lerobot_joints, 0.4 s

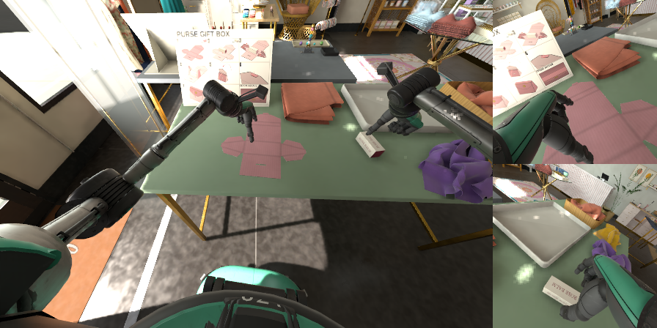R joints 66 51 -55 88 31 -92 101, 618 -377 892, 21 7 -98, 33 -94 1, 46, tips 15 5 125, 15 88 126, 6 44 74, -10 40 66, -21 39 60. L joints 51 24 -41 92 34 -71 46, 610 53 868, -1 -31 -95, -100 2 0, 69, tips 15 11 124, 15 -103 125, 6 -43 74, -10 -40 66, -21 -39 60. Torso joints 226. Base. Camera 143 10 1268, 60 9 -80, 13 -99 -2
{"right_j1.pos": 65.5, "right_j2.pos": 50.9, "right_j3.pos": -54.9, "right_j4.pos": 88.1, "right_j5.pos": 30.6, "right_j6.pos": -92.2, "right_j7.pos": 101.2, "right_grip.pos": 48, "right_thumb_x.pos": 15.1, "right_thumb_y.pos": 4.9, "right_thumb_z.pos": 124.7, "right_index_x.pos": 15.4, "right_index_y.pos": 88.4, "right_index_z.pos": 125.5, "right_middle_x.pos": 5.8, "right_middle_y.pos": 43.6, "right_middle_z.pos": 74.2, "right_ring_x.pos": -9.6, "right_ring_y.pos": 40.1, "right_ring_z.pos": 66.3, "right_little_x.pos": -21.3, "right_little_y.pos": 38.8, "right_little_z.pos": 60.0, "left_j1.pos": 51.3, "left_j2.pos": 23.9, "left_j3.pos": -41.3, "left_j4.pos": 92.1, "left_j5.pos": 33.8, "left_j6.pos": -71.0, "left_j7.pos": 46.1, "left_grip.pos": 72, "left_thumb_x.pos": 15.0, "left_thumb_y.pos": 10.6, "left_thumb_z.pos": 123.5, "left_index_x.pos": 15.4, "left_index_y.pos": -102.9, "left_index_z.pos": 124.7, "left_middle_x.pos": 6.2, "left_middle_y.pos": -43.3, "left_middle_z.pos": 74.2, "left_ring_x.pos": -9.9, "left_ring_y.pos": -40.2, "left_ring_z.pos": 66.1, "left_little_x.pos": -20.9, "left_little_y.pos": -39.0, "left_little_z.pos": 59.8, "t1.pos": 226.0, "forward.pos": 0.0, "left.pos": 0.0, "turn_left.pos": 0.0}

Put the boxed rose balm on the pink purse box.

{"right_j1.pos": 65.6, "right_j2.pos": 49.5, "right_j3.pos": -55.0, "right_j4.pos": 85.0, "right_j5.pos": 29.4, "right_j6.pos": -92.0, "right_j7.pos": 102.8, "right_grip.pos": 48, "right_thumb_x.pos": 15.1, "right_thumb_y.pos": 5.0, "right_thumb_z.pos": 124.7, "right_index_x.pos": 15.4, "right_index_y.pos": 88.6, "right_index_z.pos": 125.5, "right_middle_x.pos": 5.8, "right_middle_y.pos": 43.6, "right_middle_z.pos": 74.3, "right_ring_x.pos": -9.6, "right_ring_y.pos": 40.1, "right_ring_z.pos": 66.4, "right_little_x.pos": -21.3, "right_little_y.pos": 38.8, "right_little_z.pos": 60.4, "left_j1.pos": 51.4, "left_j2.pos": 21.8, "left_j3.pos": -41.9, "left_j4.pos": 89.2, "left_j5.pos": 32.1, "left_j6.pos": -68.5, "left_j7.pos": 46.7, "left_grip.pos": 72, "left_thumb_x.pos": 15.2, "left_thumb_y.pos": 10.0, "left_thumb_z.pos": 123.3, "left_index_x.pos": 15.4, "left_index_y.pos": -104.0, "left_index_z.pos": 124.6, "left_middle_x.pos": 6.3, "left_middle_y.pos": -43.2, "left_middle_z.pos": 74.8, "left_ring_x.pos": -10.0, "left_ring_y.pos": -40.3, "left_ring_z.pos": 65.8, "left_little_x.pos": -20.6, "left_little_y.pos": -39.0, "left_little_z.pos": 59.9, "t1.pos": 226.0, "forward.pos": 0.0, "left.pos": -0.1, "turn_left.pos": 0.0}
